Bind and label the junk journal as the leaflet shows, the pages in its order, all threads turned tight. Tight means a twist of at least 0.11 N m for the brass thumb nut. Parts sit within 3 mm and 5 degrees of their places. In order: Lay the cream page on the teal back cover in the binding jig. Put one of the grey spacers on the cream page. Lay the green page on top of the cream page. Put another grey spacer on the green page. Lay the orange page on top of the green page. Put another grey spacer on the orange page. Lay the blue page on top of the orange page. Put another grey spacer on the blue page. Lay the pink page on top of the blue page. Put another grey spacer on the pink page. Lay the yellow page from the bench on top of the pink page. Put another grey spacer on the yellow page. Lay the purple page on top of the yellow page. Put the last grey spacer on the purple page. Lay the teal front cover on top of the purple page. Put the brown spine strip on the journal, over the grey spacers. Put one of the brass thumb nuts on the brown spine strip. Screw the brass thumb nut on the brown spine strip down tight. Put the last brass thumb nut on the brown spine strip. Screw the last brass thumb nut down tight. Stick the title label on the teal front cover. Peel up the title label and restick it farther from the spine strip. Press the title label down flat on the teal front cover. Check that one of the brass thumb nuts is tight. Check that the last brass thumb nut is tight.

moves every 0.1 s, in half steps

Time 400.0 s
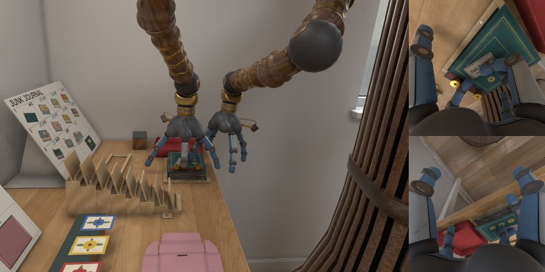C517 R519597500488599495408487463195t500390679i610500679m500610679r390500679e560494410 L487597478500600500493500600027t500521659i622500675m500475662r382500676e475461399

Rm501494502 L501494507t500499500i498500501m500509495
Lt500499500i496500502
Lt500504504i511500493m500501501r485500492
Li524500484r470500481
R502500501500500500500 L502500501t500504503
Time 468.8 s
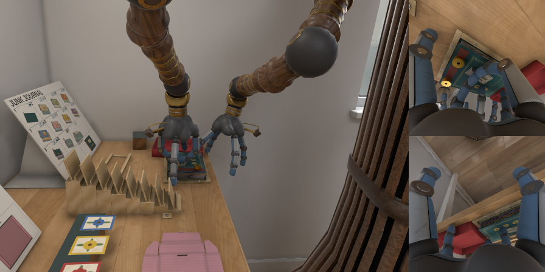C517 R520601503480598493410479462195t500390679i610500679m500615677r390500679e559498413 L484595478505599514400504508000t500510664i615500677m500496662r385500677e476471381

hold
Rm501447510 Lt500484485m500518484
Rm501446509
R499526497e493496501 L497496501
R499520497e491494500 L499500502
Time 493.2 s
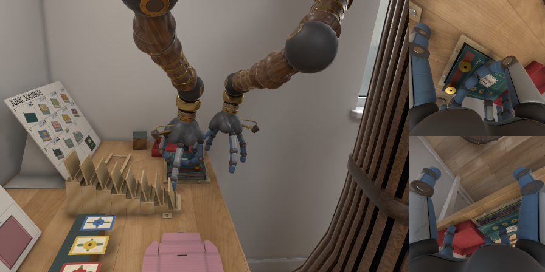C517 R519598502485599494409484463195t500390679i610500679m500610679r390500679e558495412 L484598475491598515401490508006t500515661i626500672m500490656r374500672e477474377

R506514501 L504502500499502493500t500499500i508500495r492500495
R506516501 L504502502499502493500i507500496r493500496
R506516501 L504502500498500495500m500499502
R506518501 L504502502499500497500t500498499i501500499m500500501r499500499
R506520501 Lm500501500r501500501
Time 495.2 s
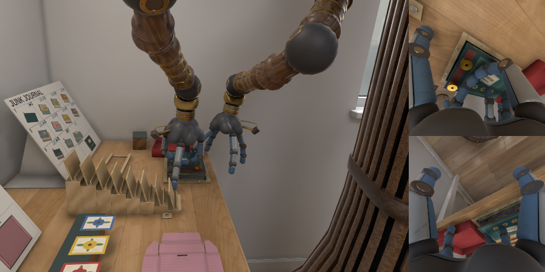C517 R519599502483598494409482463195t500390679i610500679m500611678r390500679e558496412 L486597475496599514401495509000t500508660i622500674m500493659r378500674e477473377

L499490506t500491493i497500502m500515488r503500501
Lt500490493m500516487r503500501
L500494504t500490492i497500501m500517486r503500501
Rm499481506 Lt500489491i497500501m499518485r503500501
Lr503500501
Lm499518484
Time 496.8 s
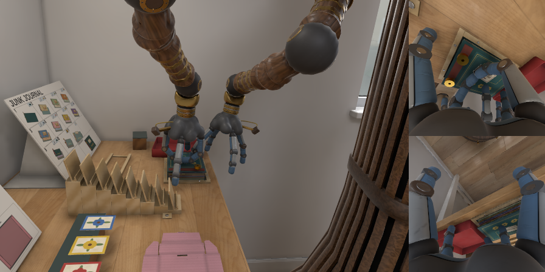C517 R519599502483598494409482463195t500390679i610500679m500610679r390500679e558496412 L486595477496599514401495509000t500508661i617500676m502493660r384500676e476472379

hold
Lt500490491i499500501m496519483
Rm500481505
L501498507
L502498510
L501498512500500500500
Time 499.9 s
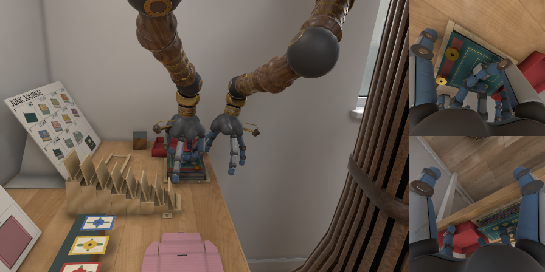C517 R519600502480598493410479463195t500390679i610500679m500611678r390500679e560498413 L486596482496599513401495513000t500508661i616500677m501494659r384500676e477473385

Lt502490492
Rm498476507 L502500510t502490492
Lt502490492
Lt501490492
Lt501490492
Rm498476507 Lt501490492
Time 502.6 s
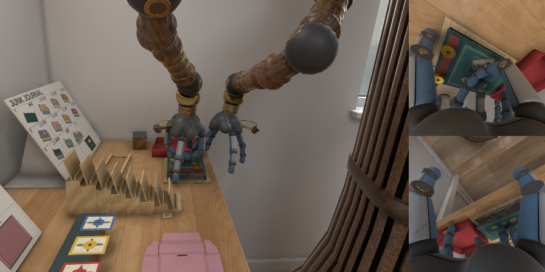C517 R519598502484598494409483462195t500390679i610500679m499607680r390500679e558495412 L486596484496599513401495513000t500508661i616500677m499493659r384500676e477473386

R510504503m499477506 L500486500t502490492
Rm500478505 L502480501t502490492
Rm500479505 L504476502t502490492
Rm500480505 L502470501t502490492e493478501
R509504504m500481505 L502464501t502490492
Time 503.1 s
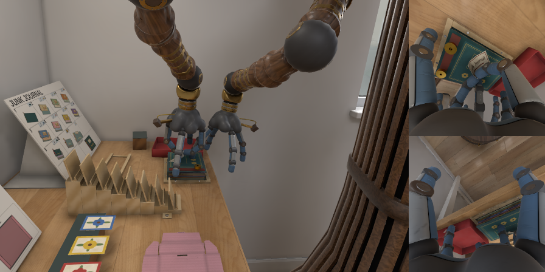C517 R519597502486599494408485463195t500390679i610500679m499606681r390500679e558494412 L486591484496599513401495513000t500508661i616500677m499494659r384500676e475469385

R509494504m500482504e498498499 L502462501t502490492
R521482508m500484504e504498497 L502466501t502490492
R544472515m500488502 L501472503t502490492
R565468527m500498500 L504482502t502490492
R577470538m500514496e505520512 L504492500t502490492
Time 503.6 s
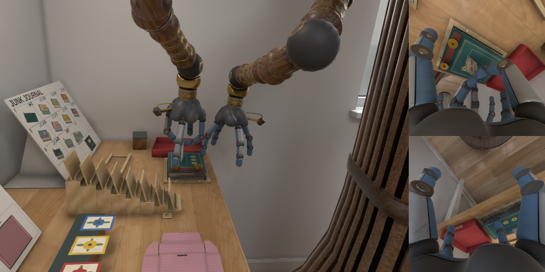C517 R525592504489599496408488463180t500390679i610500679m500590684r390500679e559494411 L486582484496599513401494513000t500508661i616500677m499494659r384500676e474464384

R576478548m500518495e504536524 L502498501500502500500t501490492
R569488560m500516496e494546539 L501500503500508500500t501490492
R557496561e489548546 L502500505501518503500t501490492
R543500552e488542543 L503502508505526504500t501490492m497519483
R533500538e492532534 L503502508506532505500t501490492
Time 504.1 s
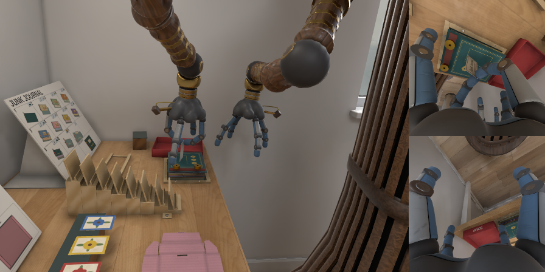C517 R544588520490599496408489463195t500390679i610500679m500610679r390500679e559505420 L486582485496599515404493525000t500508661i616500677m499494659r384500676e474463385

R522500524 L503500508506536505500t501490492
R514500511 L503500508506536505500t501490492
L504500506505536507500t501490492m497519482
L503500508505536507500t501490492
L503500508506536505500t501490491
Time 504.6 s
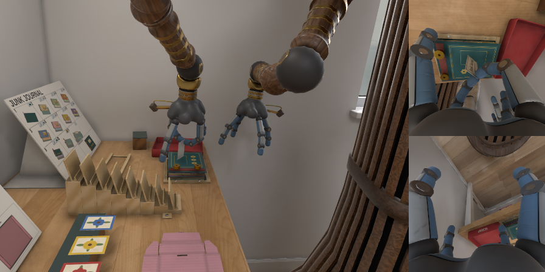C517 R547588523490599496408489463195t500390679i610500679m500610679r390500679e558508423 L487582487497598521417486554000t500508661i616500677m499494660r384500676e473460385

L501500507506536505500t501490492
L501500507506536505500t501490492
L503500508506534505500t501490492
L503500508506534505500t501490492
L503500508506536505500t501490492
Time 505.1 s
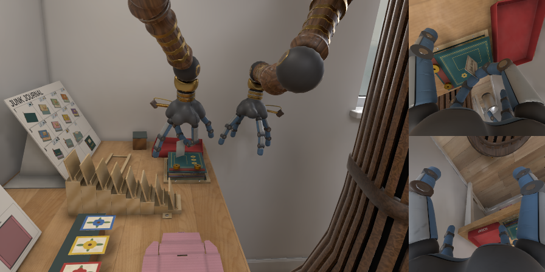C517 R547588523490599496408490463195t500390679i610500679m500610679r390500679e558508423 L487582490500596527441478578000t500508661i616500677m499494659r384500676e473457385

L503500508506536505500t501490492e498486513
L503500508505536504500t501490492
L503500508505534504500t501490492
L503500508506530505500t501490492
L502500505505526504500t501490492
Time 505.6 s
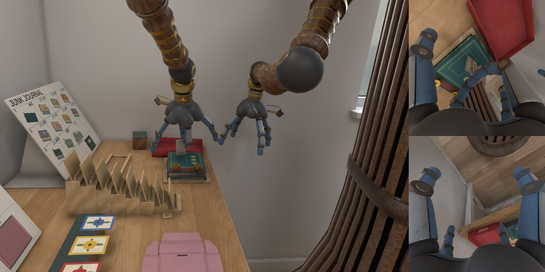C517 R547588523490599496408490463195t500390679i610500679m500610679r390500679e558508423 L487583493506595531474471592000t500508661i616500677m499494659r384500676e472454388

L503500504503520504500
L501498503502512501500
L502498501502506501500
hold
hold
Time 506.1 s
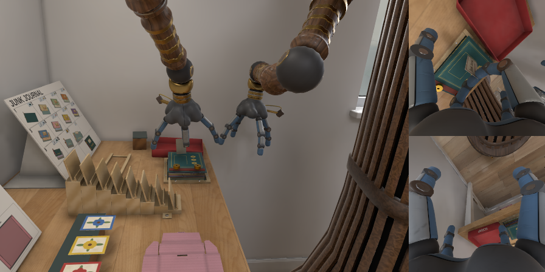C517 R547588523490599496408490463195t500390679i610500679m500610679r390500679e558508423 L487583493508594532485469594000t500508661i616500677m499494659r384500676e472453388

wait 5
L504498500
R501500498
hold
hold
hold
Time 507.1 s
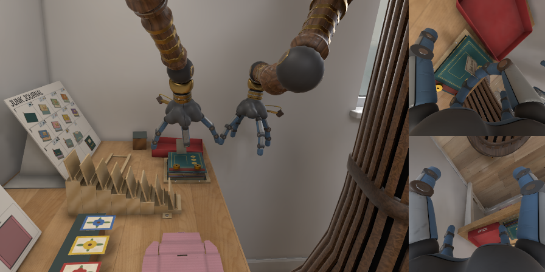C517 R547588523490599496408490463195t500390679i610500679m500610679r390500679e558508423 L487583493507594532485469594000t500508661i616500677m499494659r384500676e472453388

L502500501497502501500
L501502503496502505500
L501502503496502507500t501489492m498519483
L503502504496502507500
L503502504495502506500
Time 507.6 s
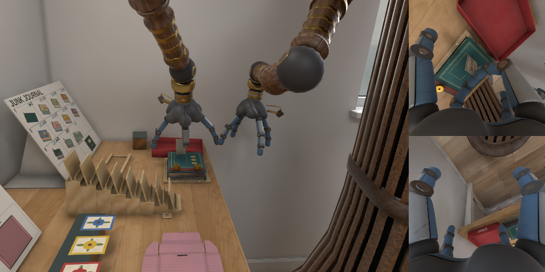C517 R547588523490599496408490463195t500390679i610500679m500610679r390500679e558508423 L487583494504595529487471595000t500508662i616500677m499494660r384500676e472452392

L502504501495504506500
L503506495496502505500
L503510488498500504500
L504512482
L504512478499502502500
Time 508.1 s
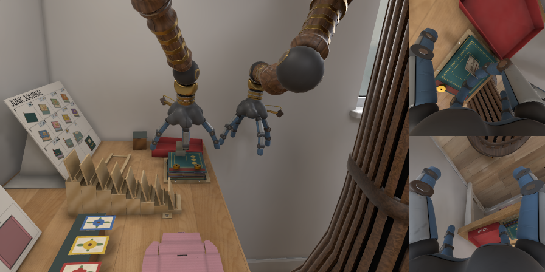C517 R547588523490599496408489463195t500390679i610500679m500610679r390500679e558508423 L487586492501596527490474596000t500508662i616500677m499494660r384500676e473452393

L505512480
L504514482500500500500
L504518482
L503518484e503528481
L503520488e504536478
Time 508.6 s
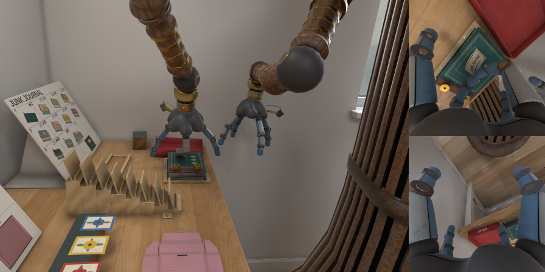C517 R547588523490599496408489463195t500390679i610500679m500610679r390500679e558508423 L488590487501596526490474596000t500508662i616500677m499494660r384500676e473456389

L504520491e506538483
L502518492
L503516495
L502508496
hold
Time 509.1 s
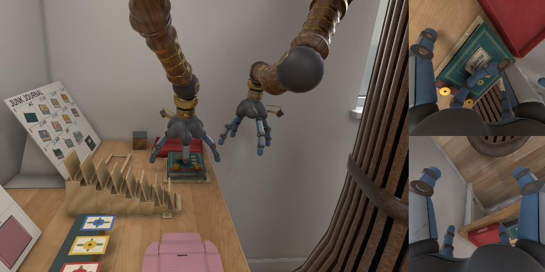C517 R547588523490599496408490463195t500390679i610500679m500610679r390500679e558508423 L488595485501596526491474596000t500508662i616500677m499494660r384500676e474462386

hold
hold
hold
R489496504501498498500 L504498502500496500500
R472492507502496496500 L504498502500492500500
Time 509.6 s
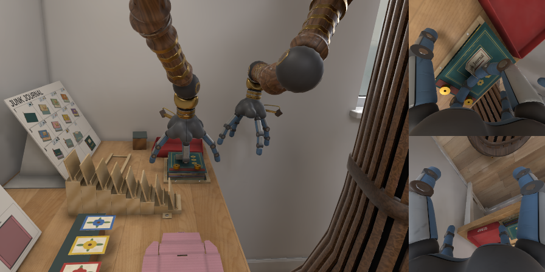C517 R546588523491600496408490462195t500390679i610500679m500610679r390500679e558508423 L488595485501596526489474596000t500508662i616500677m499494660r384500676e474462386

R446488509504494493500e492502507 L504498502500490500500
R425484512505492489500e490506511 L502498501500492500500
R418482513506490487500e483506516 L503500499
R421482512506490487500e478504518
R432484511507492490500e478502518
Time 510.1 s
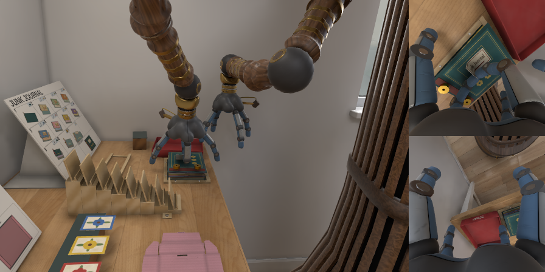C517 R527584527502600500411502455195t500390679i610500679m500610679r390500679e554509426 L488595485500596526484474595000t500508662i616500677m499494660r384500676e474464385

R446486509505494494500e481502515
R466490506504494497500 Lt501489491m499519482
R482494505501496498500
R493498501
hold
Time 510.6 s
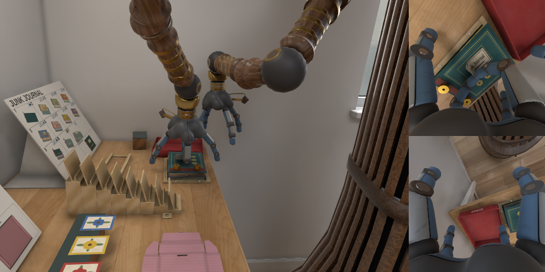C517 R518582528507600503413507451195t500390679i610500679m500610679r390500679e550509429 L488595485500596526484474595000t500508662i616500677m499494660r384500676e474464385

hold
hold
Rt500498499i502500499m500501499r499500499
Rt500491495i509500496m500509495r491500496
Rt500481488i519500490m500519489r481500490
Rt500478483i524500485m500524485r476500485
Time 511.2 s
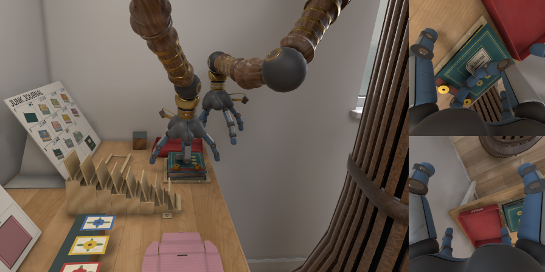C517 R518582528506600503413507451195t500376671i622500673m500622672r378500673e550509429 L488595485500596526484474595000t500508662i616500677m499494660r384500676e474464385

Rt500481486i520500487m500520487r480500487
Rt500489491
Rt500497496i505500496r495500496
Lt500490491m499518482
Rt500501500 Lt500491491m499517482
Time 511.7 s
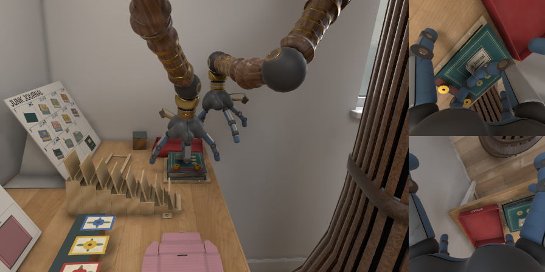C517 R518582528506600503413507451195t500363658i638500662m500638662r362500662e550509429 L488595485500596526484474595000t500508662i616500677m499494660r384500676e474464385

Re513514506 Lt500490491
Re531534515
Re541544520 Lm499517483
Re543546526
Re543546530
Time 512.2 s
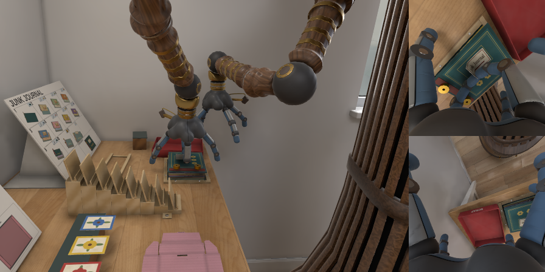C517 R518582528506600503413507452195t500363659i638500662m500638662r362500662e559517432 L488595485500596526484474595000t500509661i616500677m499494659r384500676e474464385

Re542546532
Re541544534
Re541540535
Re540538537
Re538536541
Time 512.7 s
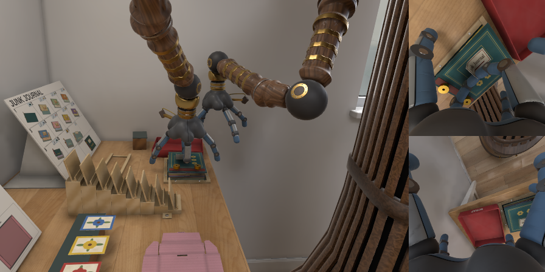C517 R518582528506600503413507452195t500363659i638500662m500638662r362500662e572528441 L488595485500596526484474595000t500509661i616500677m499494659r384500676e474464385

Re537536543
Re537532543
Re524522532
hold
hold
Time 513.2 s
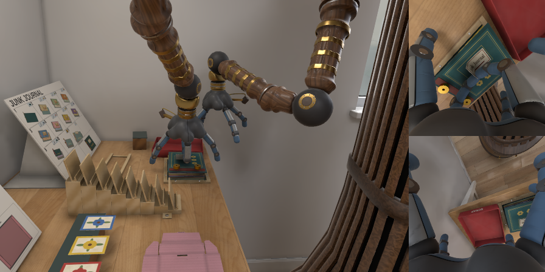C517 R518582528506600503413507452195t500363659i638500662m500638662r362500662e580535449 L488595485500596526484474595000t500509661i616500677m499494659r384500676e474464385

L501492503
L502486505500502500500
L502484505500504500500
L504484506
L502484505499502502500
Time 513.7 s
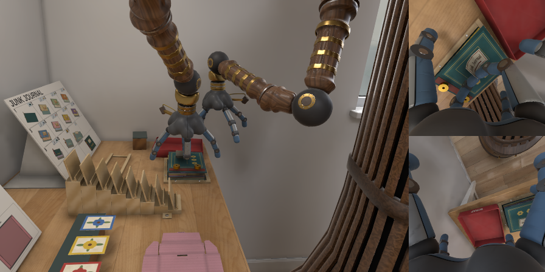C517 R518582528506600503413507451195t500363659i638500662m500638662r362500662e580535449 L488592486500596526486474596000t500509661i616500677m499494659r384500676e474461386

L501486503499502502500
L502490501500502500500
hold
hold
hold
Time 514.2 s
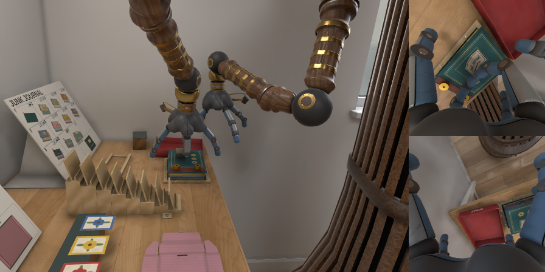C517 R518582528506600503413507451195t500363659i638500662m500638662r362500662e580535449 L488590487500597526487474596000t500509661i616500677m499494659r384500676e473460386

hold
L501504498
L502510496500502500500
L504514493
L502514492500502500500m500518484
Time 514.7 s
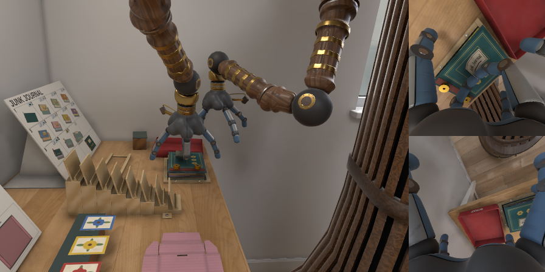C517 R518582528506600503413507451195t500363659i638500662m500638662r362500662e580535449 L488593486501597526488474596000t500509661i616500677m499494659r384500676e474461386

R494500499500494500500 L501512494500504500500
R481502497500488500500e482496500 L503510495
R467502495500478500500e465486490 L502508496500502500500
R452502494501468503500e453480486 L502506496
R445504493501464503500e449478486 L501504498
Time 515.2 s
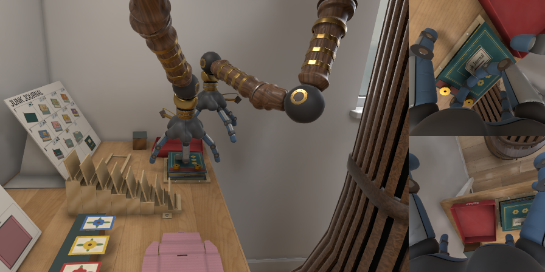C517 R508583527505600503424506435195t500363659i638500662m500638662r362500662e573533448 L488596485501597526490474596000t500509661i616500677m500494659r384500676e474463386

R444504492501464503500e445474484
R445504493501464503500e444468482
R447504494501464503500e446466483
R452504494501464503500e449464482
R454504493501464503500e452464481
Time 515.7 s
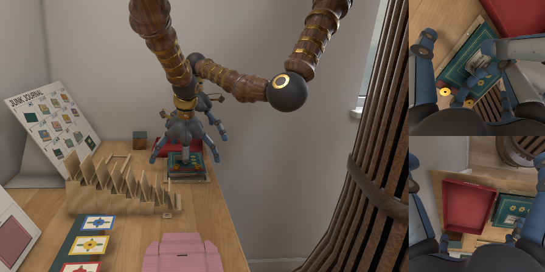C517 R495584526503600504449505414195t500363659i638500662m500638662r362500662e559524443 L488596485501597526490474596000t500509661i616500677m500494659r384500676e474463386

R459504493504464502500e462472486
R461504492504464502500
R463504493502464501500
R464506496502464501500
R463506493502464501500
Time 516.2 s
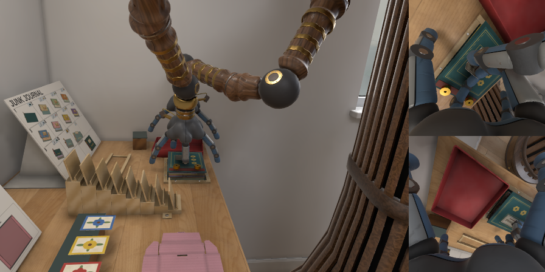C517 R483586524502600506482506402195t500363659i638500662m500638662r362500662e553522444 L488596485501597526490474596000t500509661i616500677m500494659r384500676e474463386

R463506493501466503500
R470506497501470503500e499512524 L503498499
R479508497501474503500
R486508497499480502500
R489508499500484500500
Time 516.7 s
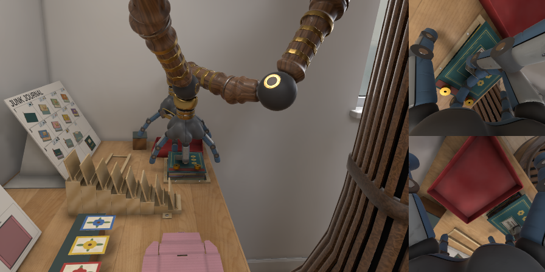C517 R475588523500600507510507401195t500363659i638500662m500638662r362500662e553525449 L488596484501597526490474596000t500509661i616500677m500494659r384500676e474463386

R490508502502484501500
R489508499501484503500
R490510497499484502500
R493512496499486502500
R498512495500492500500
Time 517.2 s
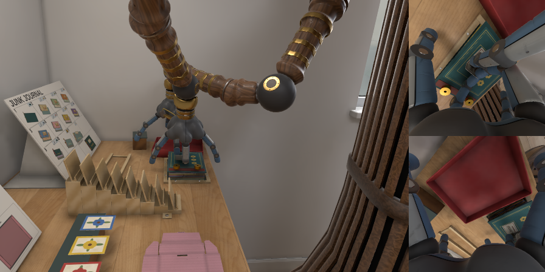C517 R472592523498600507525507403195t500363659i638500662m500638662r362500662e554526452 L488596484501597526490474596000t500509661i616500677m500494659r384500676e474463386

R503512495
R503506495
R504500497499500502500
R503498499
hold
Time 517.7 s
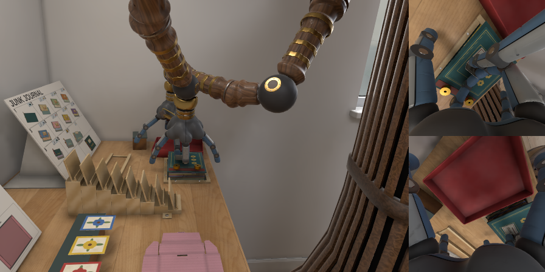C517 R472593522498600506526507404195t500363659i638500662m500638662r362500662e555527452 L488596484501597526490474596000t500509661i616500677m500494659r384500676e474463386

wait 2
R504504500500502500500
R508508502498504499500
R507508504 L504500500
R504506502502500501500
R502506501 L503500499
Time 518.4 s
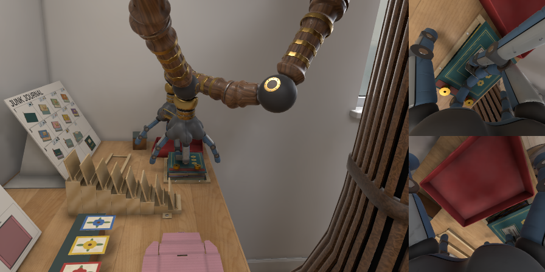C517 R473595523498600506524506403195t500363659i638500662m500638662r362500662e555527452 L488596485501597526490474596000t500509661i616500677m500494659r384500676e474463386

R502506501
R502506501502500501500 L502500501
R502506501504500502500m501499501e505506507
R502506501
R502506501m501498501
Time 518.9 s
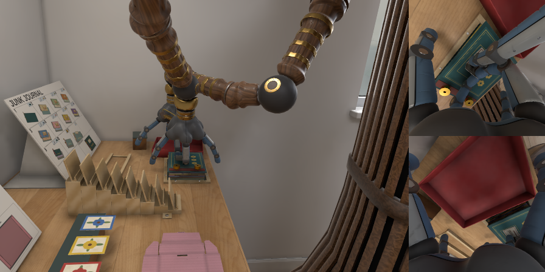C517 R472596523498600505524506403195t500363659i638500662m500640661r362500662e555527453 L488596484501597526490474596000t500509661i616500677m500494659r384500676e474463386

R502506501506500501500
Rm501497502
hold
hold
Rm500497502
Rm500496502
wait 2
L502498501t500494496m500510492
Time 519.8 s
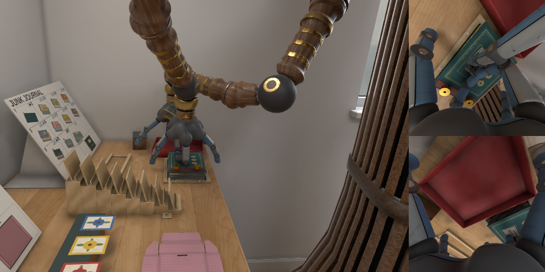C517 R472596523499600504524505403195t500363659i638500662m500638661r362500662e554527453 L488596485501597526490474596000t500509661i616500677m500494659r384500676e474463386

Lt500499500m500501500
L501496503t500501500m500499500
L501496503t500502500m500498500
Lt500502499m500498499
L502496501t500503499i502500499m500497499r498500499
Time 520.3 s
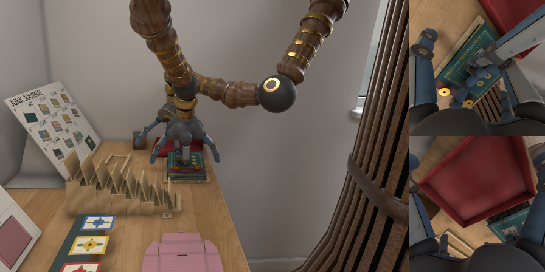C517 R472596523499600504524505403195t500363659i638500662m500638661r362500662e554527453 L488596485501597526490474596000t500511662i616500677m500492660r384500676e474463386

Lt500506500i515500492m500492501r487500493
Lt500505501i517500491m500491502r483500491
Li517500490m500492502r479500488
Rm500497502 Li515500490m500494502r487500491
Lt500501501i511500491r488500491
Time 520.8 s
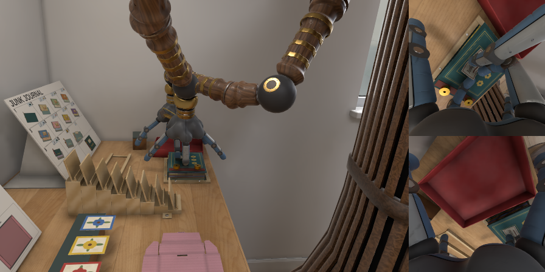C517 R472596523499600504524505403195t500363659i638500662m500638661r362500662e554527453 L488595485501597526490474596016t500516662i634500667m500481663r364500666e474463386

Li508500493
Li505500496m499500500r494500495
Rm500496502 Li505500496m499501500
Li505500496m499502500
L504498497i503500497m499502500
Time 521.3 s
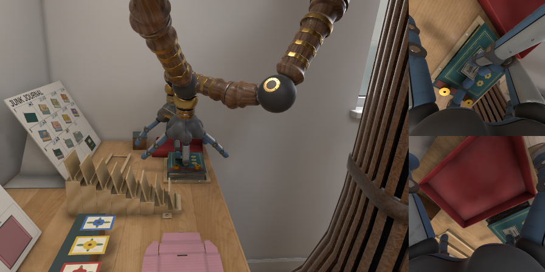C517 R472596523499600504524505403195t500363659i638500662m500638661r362500662e554527453 L488595485501597526490474596018t500517663i644500659m500480664r355500658e474463386

Rm500496502 L504498495m499503499
L505498494
L506498492m499502499
L507496490m499502499
L508496488
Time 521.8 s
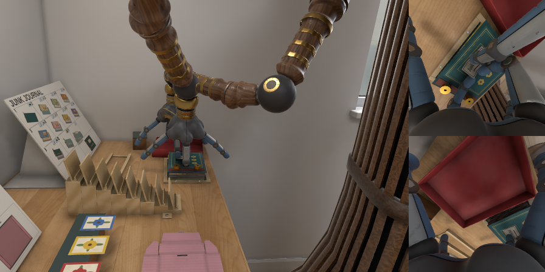C517 R472596523499600504524504403195t500363659i638500662m500638661r362500662e554527453 L489595484501597526490474596015t500517663i646500657m501483664r354500658e474463385

L508496488m498501498
L504496491m500500499
hold
hold
hold
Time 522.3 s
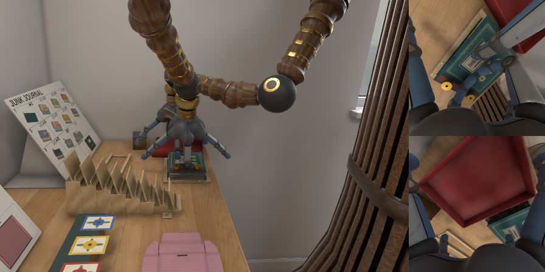C517 R472596522499600504524505403195t500363659i638500662m500638662r362500662e554527453 L489595482501597526490474596014t500517663i646500657m500483662r354500658e474462383

Rm500497502
hold
L504490497
L504478493
L503464486e492468485
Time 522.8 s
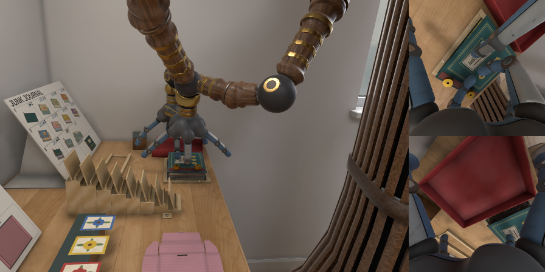C517 R472596523499600504524505403195t500363659i638500662m500639661r362500662e554527453 L490592481501597526490474596014t500517663i646500657m500483662r354500658e473461382

L503452475e490456475
L502442459
L499438444
L497444434
L496456431
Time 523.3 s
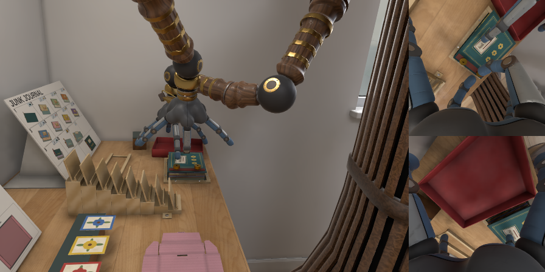C517 R472596523499600505524505403195t500363659i638500662m500639661r362500662e554527453 L489577467501596526490474596014t500517663i646500657m500483662r354500658e471448369

Rm500495503 L497470438
L497480452e503470462
L500488469e502476479
L500492482
hold
